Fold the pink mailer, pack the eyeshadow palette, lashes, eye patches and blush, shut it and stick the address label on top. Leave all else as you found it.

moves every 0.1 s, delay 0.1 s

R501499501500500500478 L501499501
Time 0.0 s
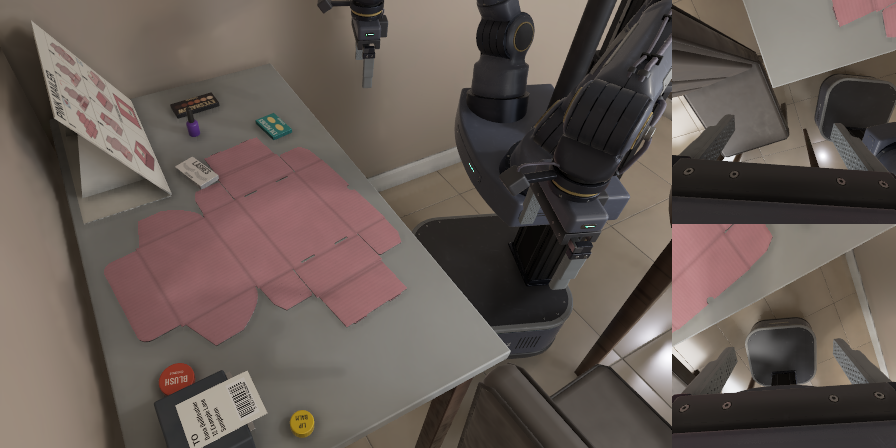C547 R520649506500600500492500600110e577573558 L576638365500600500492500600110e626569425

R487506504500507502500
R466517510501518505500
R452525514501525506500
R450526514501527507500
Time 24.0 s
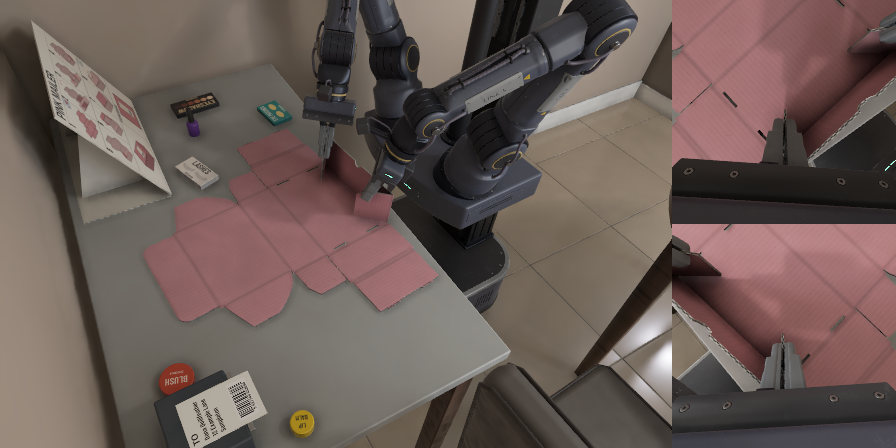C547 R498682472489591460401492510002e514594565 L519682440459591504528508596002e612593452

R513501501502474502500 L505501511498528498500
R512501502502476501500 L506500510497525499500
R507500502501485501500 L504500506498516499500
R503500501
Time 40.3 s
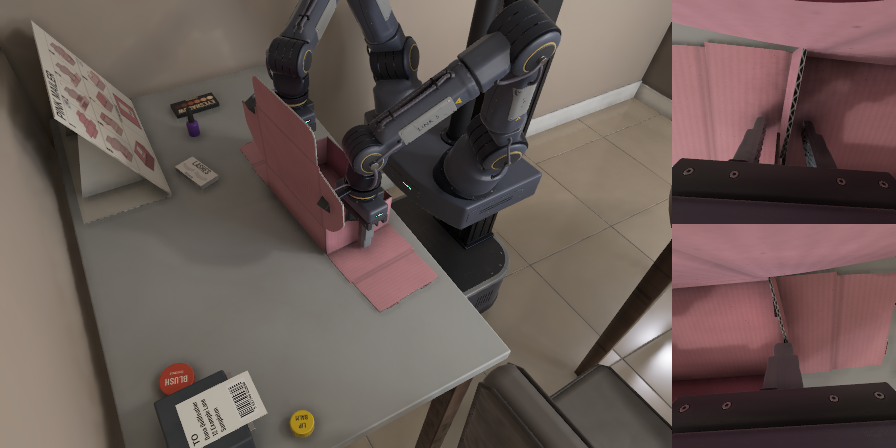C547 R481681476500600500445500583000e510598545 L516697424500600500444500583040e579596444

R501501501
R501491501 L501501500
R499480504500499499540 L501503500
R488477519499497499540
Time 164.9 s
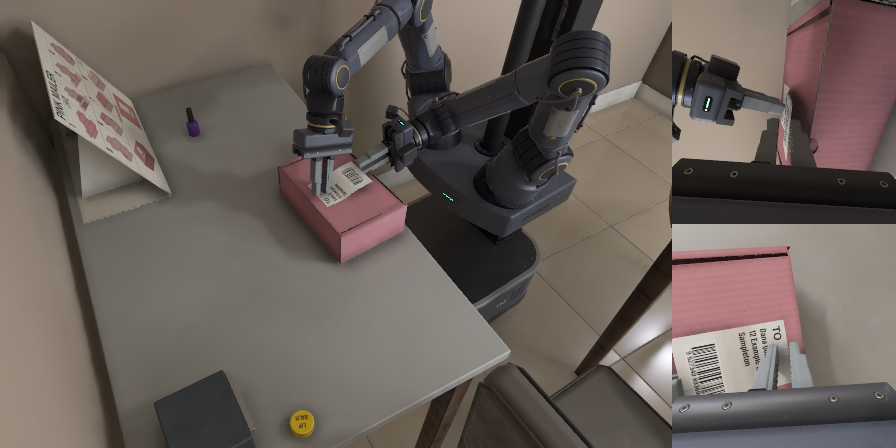C547 R496676436494592461414475455012e544616523 L515673452416517448514599509012e608609446

L512496508
R500502501 L521494514
R500501501 L526494514501500499500
R500495501 L529492499503499495500
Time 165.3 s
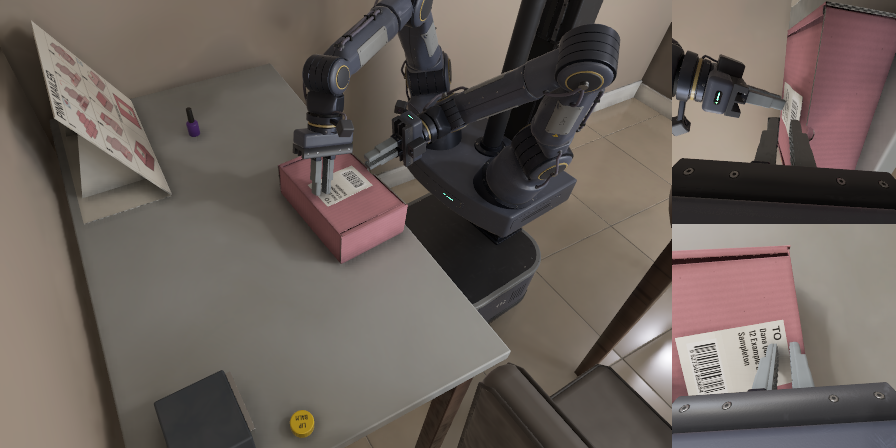C547 R496676436495592461414476455013e544616523 L524671457416518449515598510012e614606448

R503490503 L530491481506499490500
R517490511 L529492471507500488500
R528496519 L527492469508500487538
R520505515 L524492467508500487500
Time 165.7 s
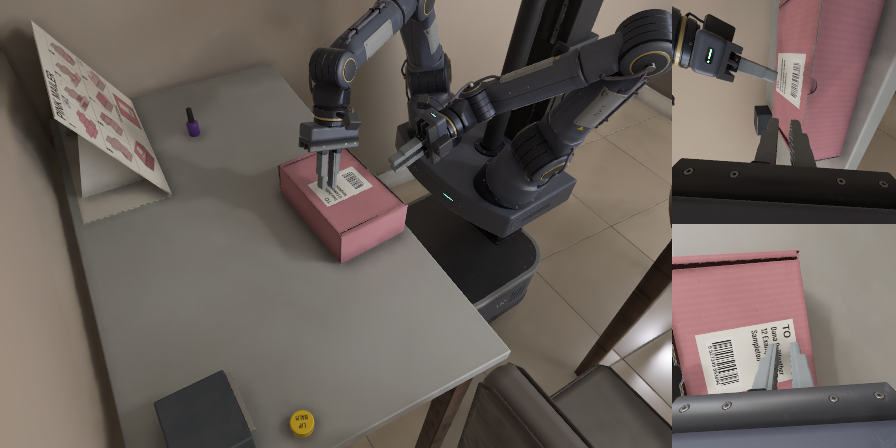C547 R501673439494592461414476455013e546613526 L535668447420534450529594518012e639605455

R507512506 L521493466508500488500
R500510501 L518494464508500489500e523506513
L516494467507500490500e514506500
R500495501 L511496479504500493500
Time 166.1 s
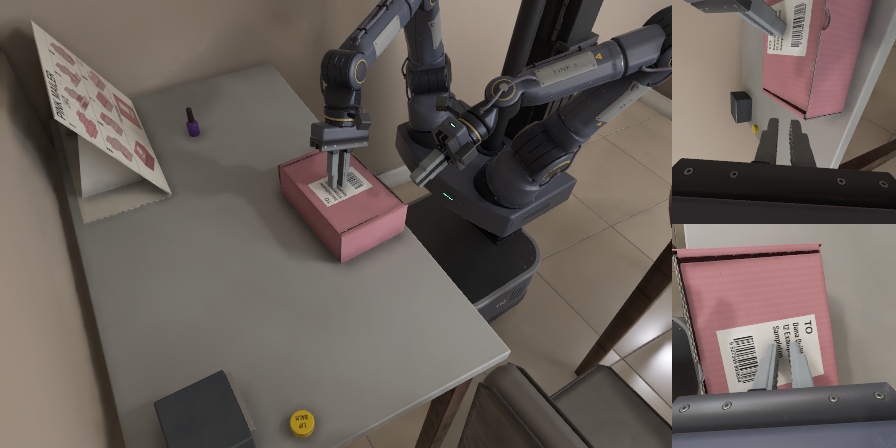C547 R504676442494592461414475455012e549610530 L543665431428553455544585529012e658607466

R502489502
R514489510
R527495519e518486521
R523505515
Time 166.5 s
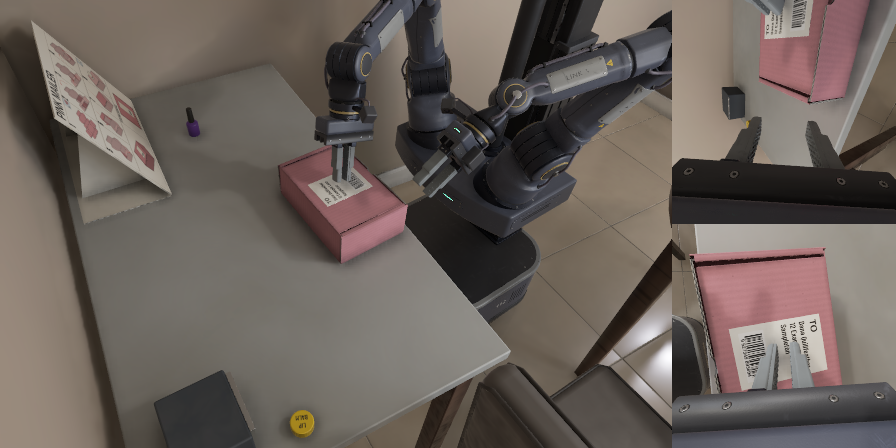C547 R508673444494592461414476455013e550609533 L545664427430557456548582531050e660608465

R510513506
R500511501
hold
R500502501
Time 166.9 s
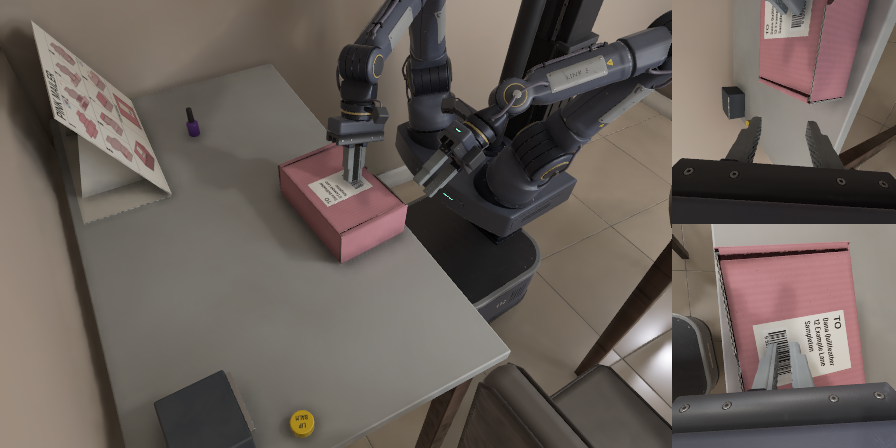C547 R513676447494592461414475455012e554606536 L545665428431557456548582531050e660608465

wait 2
R499483503
R499464507500500500538
R498459518
R497466529
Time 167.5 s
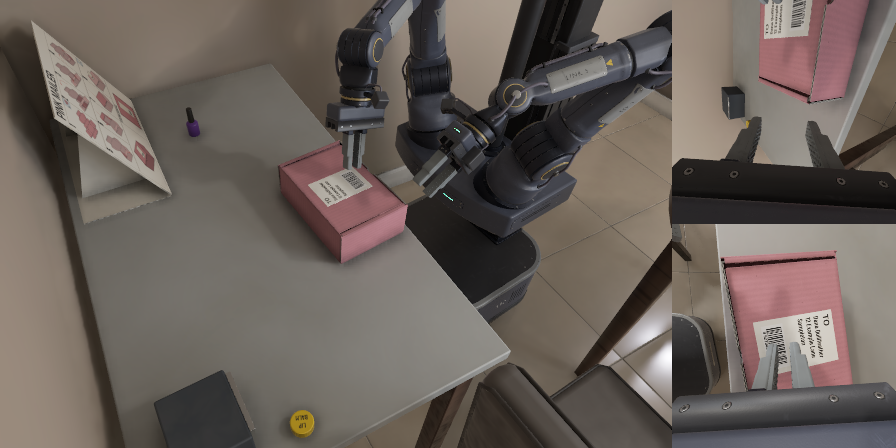C547 R512667449495592461414476455013e554605539 L545665427431557456548582531050e660608465

R496476537
R495484542
R494487545
R494488544
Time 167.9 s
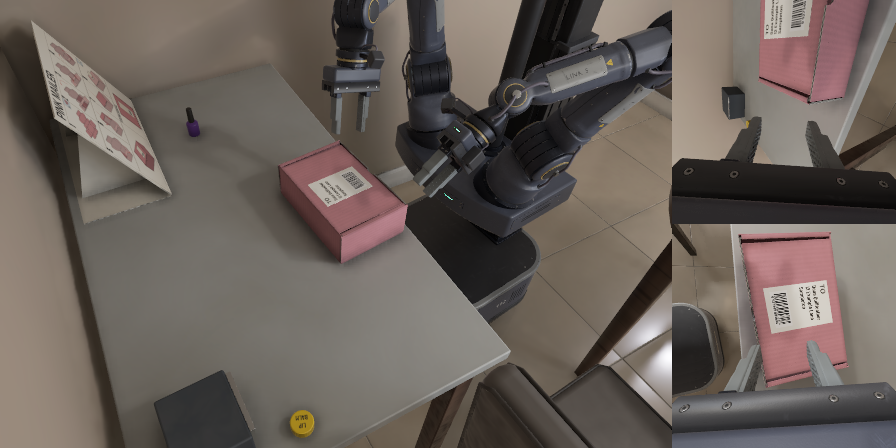C547 R510657466494592461414475455050e554602553 L545665428431557456548582531050e660608465

R494489544
R495489542
R497493527
hold
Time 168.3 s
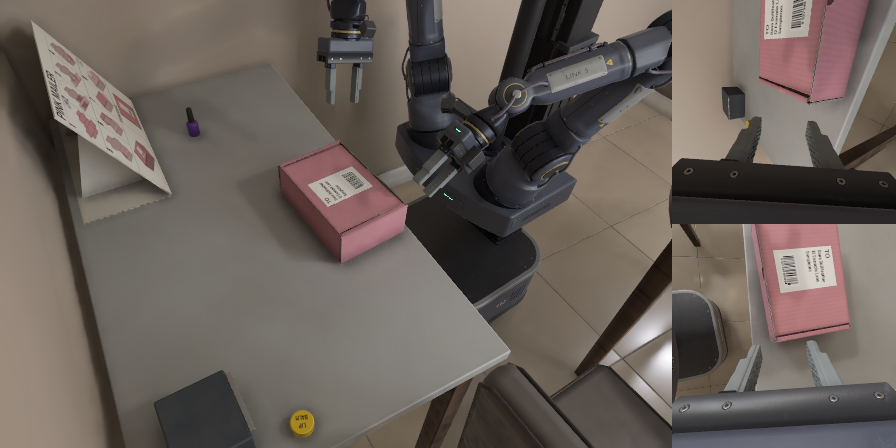C547 R508652484494592460414475455050e555601572 L545664428431557456548582531050e660608465

hold
hold
L507485493500501500520
L513470486
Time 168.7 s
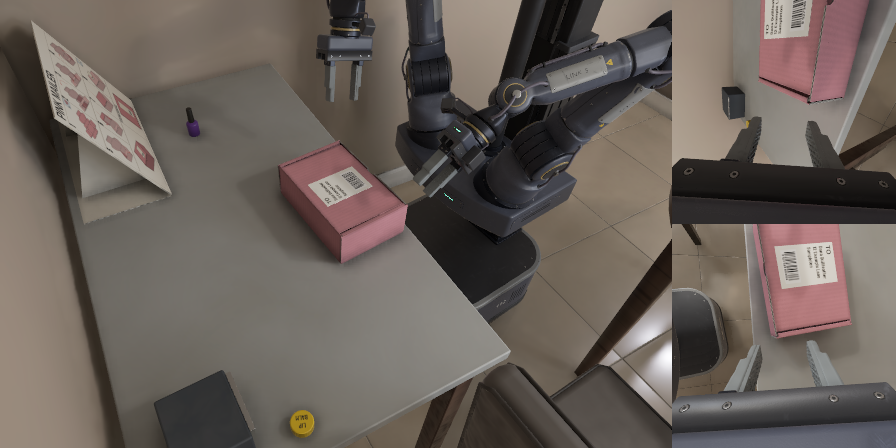C547 R508652484495592461414476455050e555601572 L545664427431557456548582531050e660608465

L515465484500500500500
L514468485
L509481491
hold
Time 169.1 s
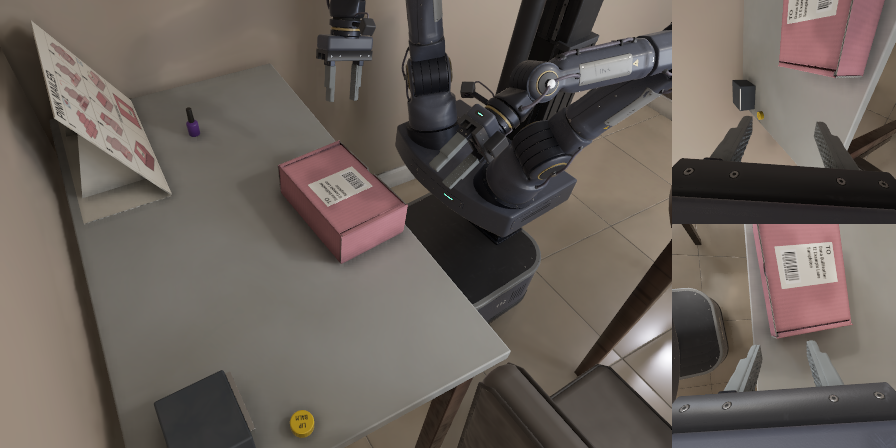C547 R508652484495592461414476455050e555601572 L551650420430557457548582531070e667612466

hold
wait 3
L501499500
hold
L500499500
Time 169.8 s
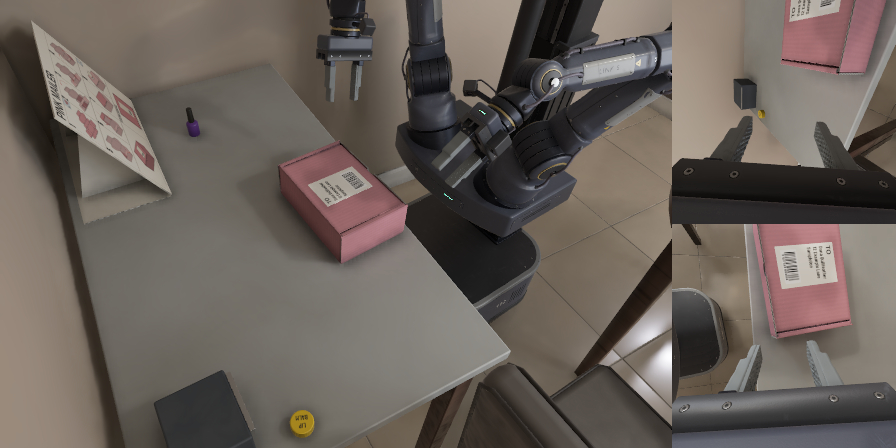C547 R508652484494592461414476455050e555601572 L552650420431557456548582531070e668612466

hold
hold
hold
hold
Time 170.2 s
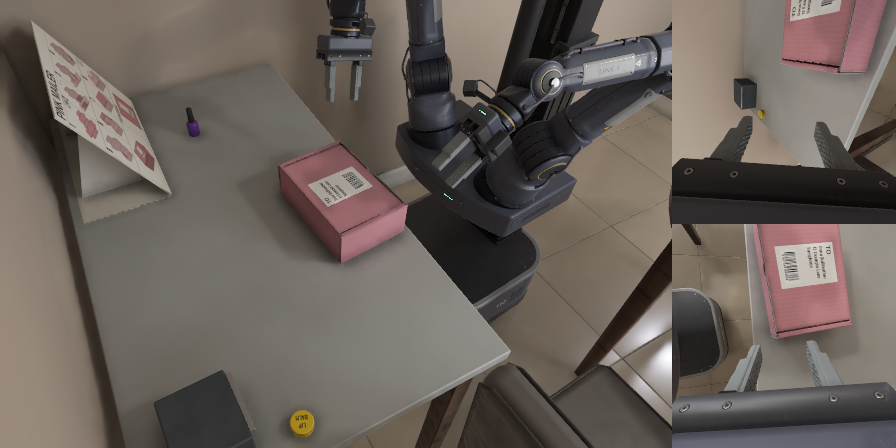C547 R508652484494592461414476455050e555601572 L551650420431557456548582531070e668612466

hold
hold
hold
hold
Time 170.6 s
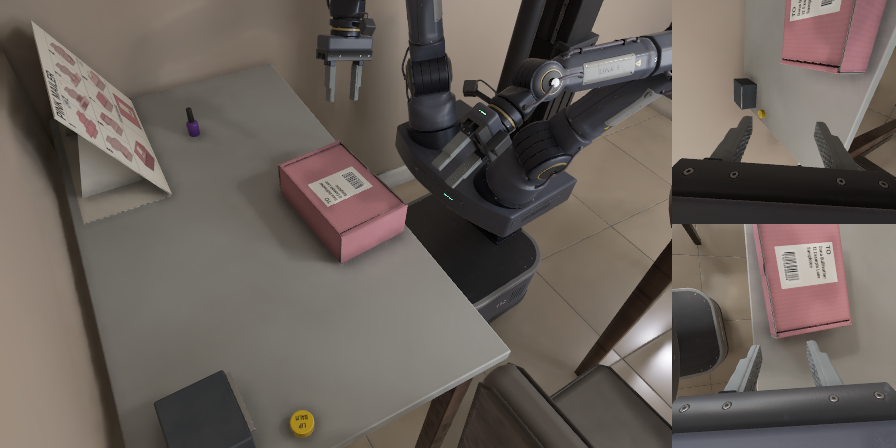C547 R508652484494592461414476455050e555601572 L551650420431557456548582531070e668612466

hold
hold
hold
hold
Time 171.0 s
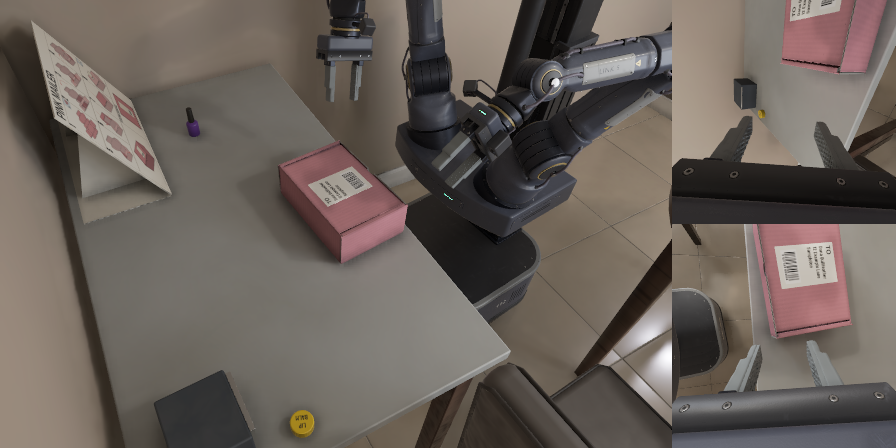C547 R508652484494592461414476455050e555601572 L551650420431557456548582531070e668612466

done
